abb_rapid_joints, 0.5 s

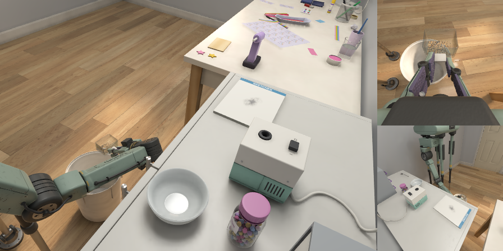R joints -94 20 27 69 42 -98 -100, 166 522 411, -78 13 -62, 16 99 0, 25. Torso joints 523. Camera 691 -31 1239, -28 69 -67, 88 46 10
MoveAbsJ [-93.7,20.5,27.0,68.8,41.9,-97.8,-99.8], vmax, fine, tool0;
g_MoveTo 24.8;
Set_torso [522.6];

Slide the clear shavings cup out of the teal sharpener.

MoveAbsJ [-97.1,20.8,24.4,60.3,40.0,-98.5,-110.4], vmax, fine, tool0;
g_MoveTo 0.0;
Set_torso [523.4];
